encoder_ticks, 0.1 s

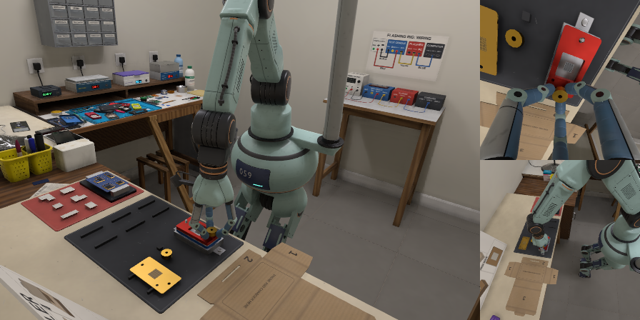R joints -18 32 103 -5 36 -148, 450 157 49, 0 0 -100, -98 18 0, 20, tips 0 -18 146, 16 8 146, -15 10 146. Torso joints 255. Base. Camera 929 559 514, -75 -52 -41, -59 80 6
1839,2412,3225,1994,2461,365,20,0,-18,146,16,8,146,-15,10,146,255,0,0,2048

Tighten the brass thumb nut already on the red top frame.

1841,2413,3223,1996,2462,647,5,0,-14,144,10,5,143,-10,6,143,255,0,0,2048
